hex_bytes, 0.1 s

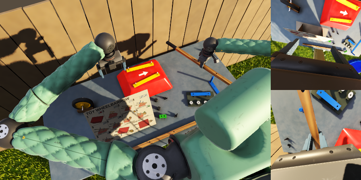R 395 1111 822, 0 100 0, -72 0 -69, 21. L -175 795 572, 0 100 0, 94 0 35, 110. Base. Camera 1303, -7 87 50, 100 8 0

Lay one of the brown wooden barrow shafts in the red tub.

72D90C7F67FF8016F0FFF8017FC801800800800000800800800
